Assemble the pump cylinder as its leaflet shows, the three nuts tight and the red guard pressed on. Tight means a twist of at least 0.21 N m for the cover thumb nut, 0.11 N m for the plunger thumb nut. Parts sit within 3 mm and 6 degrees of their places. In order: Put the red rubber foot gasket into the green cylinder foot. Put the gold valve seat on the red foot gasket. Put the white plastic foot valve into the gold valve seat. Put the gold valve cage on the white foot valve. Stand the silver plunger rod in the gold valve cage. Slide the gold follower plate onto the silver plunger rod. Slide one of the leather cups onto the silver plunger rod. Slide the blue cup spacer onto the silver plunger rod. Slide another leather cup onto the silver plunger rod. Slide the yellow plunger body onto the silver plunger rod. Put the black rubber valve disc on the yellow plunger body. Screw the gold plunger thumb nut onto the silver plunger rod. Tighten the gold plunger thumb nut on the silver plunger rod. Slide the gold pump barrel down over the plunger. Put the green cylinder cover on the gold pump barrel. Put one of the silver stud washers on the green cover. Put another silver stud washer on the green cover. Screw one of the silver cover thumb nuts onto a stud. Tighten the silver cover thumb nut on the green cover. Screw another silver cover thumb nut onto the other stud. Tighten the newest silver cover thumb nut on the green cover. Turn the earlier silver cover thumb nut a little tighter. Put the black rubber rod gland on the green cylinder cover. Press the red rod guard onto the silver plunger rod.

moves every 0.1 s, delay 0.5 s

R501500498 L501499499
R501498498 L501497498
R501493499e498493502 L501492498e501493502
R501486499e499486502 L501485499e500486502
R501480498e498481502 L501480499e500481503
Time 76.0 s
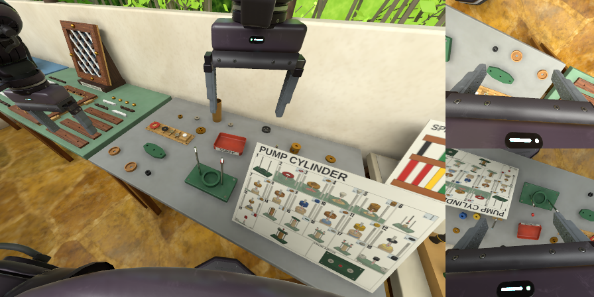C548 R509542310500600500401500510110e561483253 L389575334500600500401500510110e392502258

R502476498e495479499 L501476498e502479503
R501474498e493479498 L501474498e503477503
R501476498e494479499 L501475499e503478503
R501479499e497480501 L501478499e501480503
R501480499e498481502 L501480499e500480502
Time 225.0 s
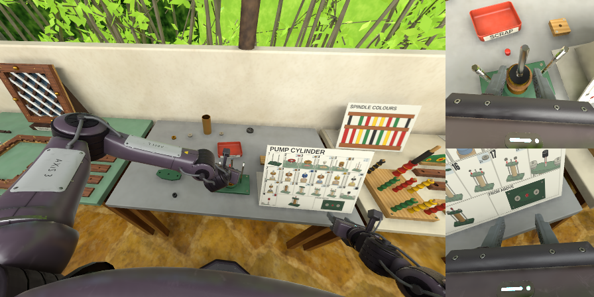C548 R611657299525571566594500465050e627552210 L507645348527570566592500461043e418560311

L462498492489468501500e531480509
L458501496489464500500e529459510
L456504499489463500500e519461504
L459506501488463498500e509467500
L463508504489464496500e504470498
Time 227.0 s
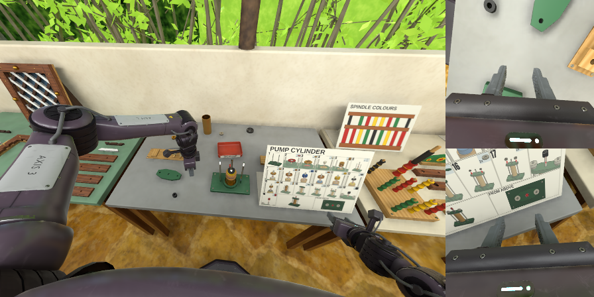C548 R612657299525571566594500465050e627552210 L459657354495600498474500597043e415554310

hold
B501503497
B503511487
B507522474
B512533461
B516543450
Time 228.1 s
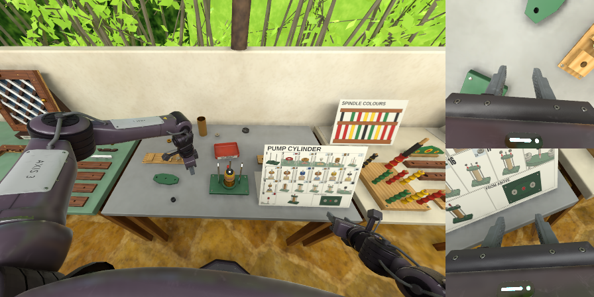C547 R610657300525571566594501465050e625552211 L457659357500600500459500591043e410558310

B520552438
B517545445
B514537455
B510528467
B506517480
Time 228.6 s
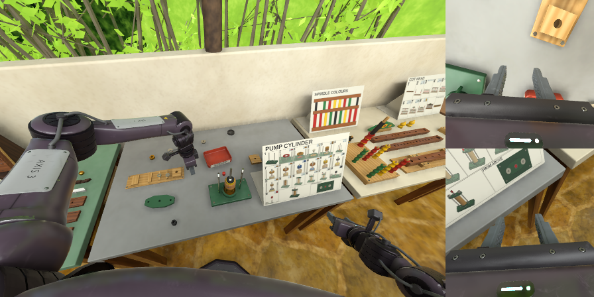C548 R612657300525571566594500465050e627552210 L459659357500600500459500591043e413558309

B502506492
hold
hold
hold
hold
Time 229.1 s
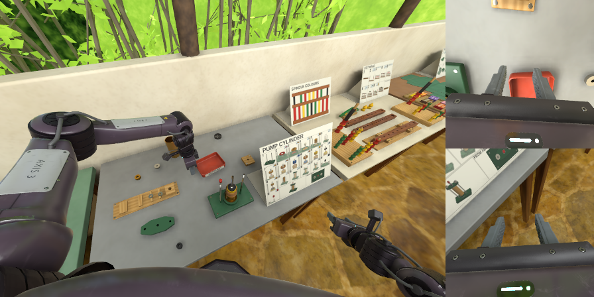C548 R612657299525571566594500465050e628552209 L459660357500600499459501591043e413558309

hold
hold
hold
hold
L492500499500499500500
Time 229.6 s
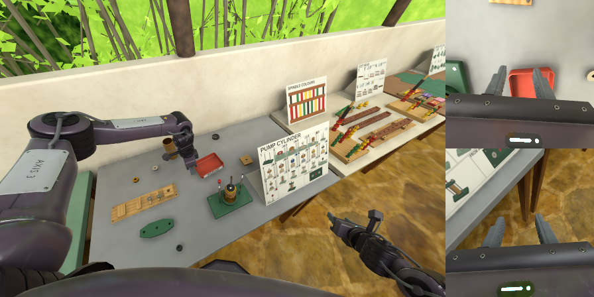C548 R611657299525571566594501465050e626552210 L458659357500600500459500591043e411558309

L483501499500497500500
L471503499500494500500
L462504499500492500500
L453505500500491500500
L448506500501490500500
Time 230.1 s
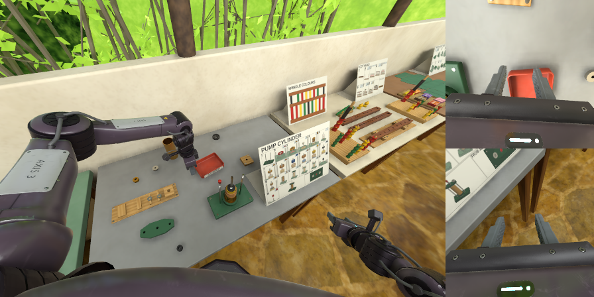C548 R612657299525571566594500465050e627552210 L458659357500600500459500591043e412558309

L445506500501489500500e478500485
L445506499500489500500e482499486
L446505500500489500500e485501487
L446505500500489500500e488503490
L446506499500489500500
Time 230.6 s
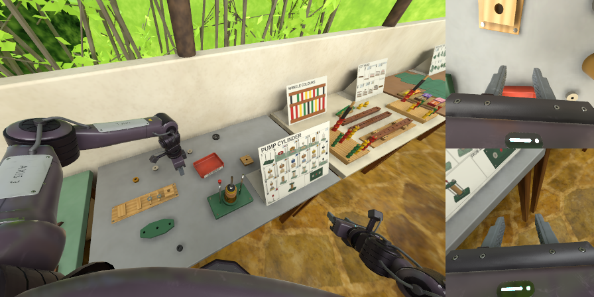C548 R612657299525571566594500465050e627552210 L441661357499600499448500586043e403559304

L447506499500489500500
L452505500501490500500
L459504499501492500500
L470503499500494500500
L480501499500496501500
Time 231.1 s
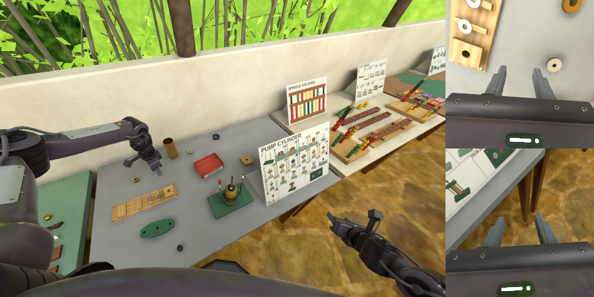C548 R612657299525571566594500465050e627552210 L411665358500600500431500573043e392559296

L491500499500498501500
hold
hold
hold
hold
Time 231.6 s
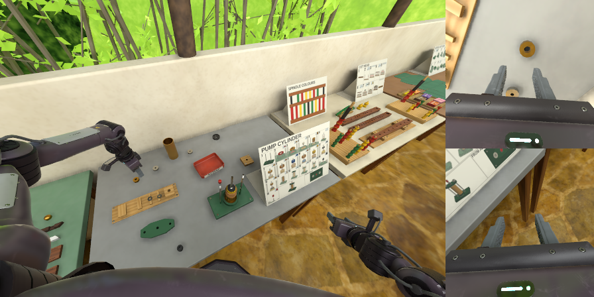C548 R612657299525571566594500465050e627552210 L387668358501600500420501560043e389562293

hold
L501499499
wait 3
R493499501501498500500 L498504495
R485499503503495499500 L495510491
R474498504505492498500 L492516489
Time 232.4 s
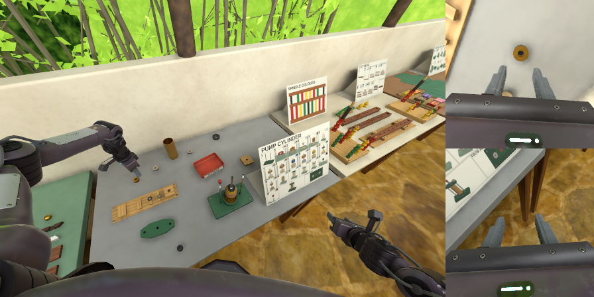C548 R612657299525571566594500465050e627552210 L385668358500600500419500558043e389562293

R464498506506489498511 L492518489
R456498509508486498500 L495516493
R450498510510484498500 L499513497
R447498510510483499500 L501507499
R447498510510483500500e498527526
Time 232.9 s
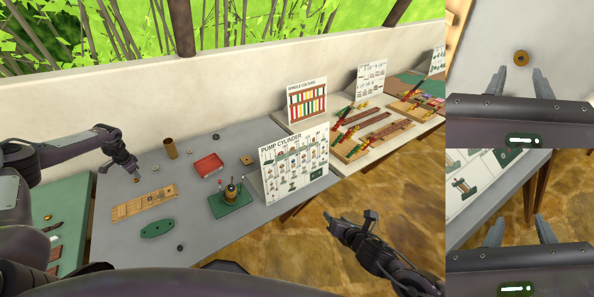C548 R607657301522568570595500470050e627553212 L383672356500600500419500558043e388563292

R447497509510483501500 Le502497502
R446497508510483501500
R445497509510483501500
R446497509510483502500
R446497508510483503500
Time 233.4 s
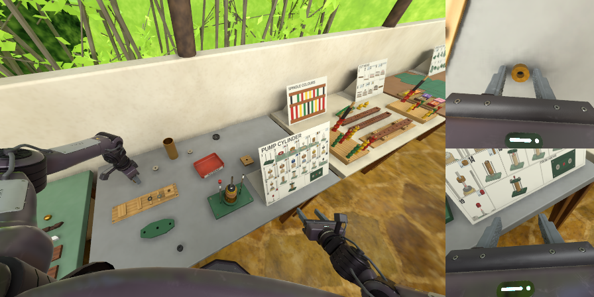C548 R581656306501556583600500498061e629562226 L382679353500600500419500558043e389567291

R446497507509483504500
R446497506509483504500e486519526
R448497506508483504500e484517527
R454497506507485505500e484515523
R461497504506488505500e485513519
